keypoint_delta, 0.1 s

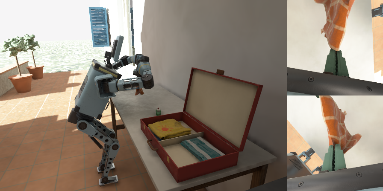R -71 435 1784, -17 94 30, 95 24 -20, 2. L -47 436 1903, -25 97 -4, -95 -24 21, 2. Base. Camera 1480, -1 31 95, 100 3 0

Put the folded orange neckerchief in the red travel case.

R499496493492501492484499497 L485497495500499491491498496 B500500500
